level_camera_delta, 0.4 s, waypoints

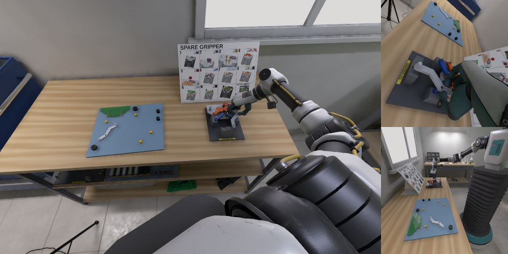R 221 616 531, -6 100 -1, -99 -6 16, 3, tips 18 33 106, 19 58 108, 7 44 63, -10 42 56, -22 42 51. Base. Head -31 53. Camera 1493, 0 80 59, 100 0 0

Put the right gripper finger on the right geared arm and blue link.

R500508500500500500497t501508495i501490494m500500500r500500500l500500500 B500500500 E500500
